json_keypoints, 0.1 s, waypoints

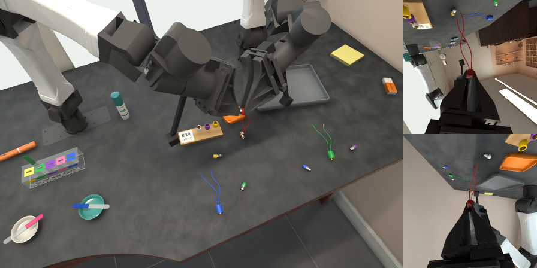R 354 63 160, 12 83 -54, -95 -7 -32, 9. L 354 95 150, 22 -94 -24, 91 11 39, 13. Camera 646 -129 574, -54 21 -82, 44 90 -6
{"right": {"points": [339.4, -36.7, 224.7, 367.7, 64.2, 164.5, 340.5, 62.3, 155.3]}, "left": {"points": [327.9, 208.7, 179.1, 369.4, 97.2, 156.5, 339.3, 93.4, 143.7]}}

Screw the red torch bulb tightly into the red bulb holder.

{"right": {"points": [340.1, -36.7, 225.1, 366.7, 62.7, 162.1, 342.4, 63.9, 158.5]}, "left": {"points": [327.1, 208.5, 178.9, 367.2, 96.8, 155.9, 340.9, 93.4, 144.6]}}
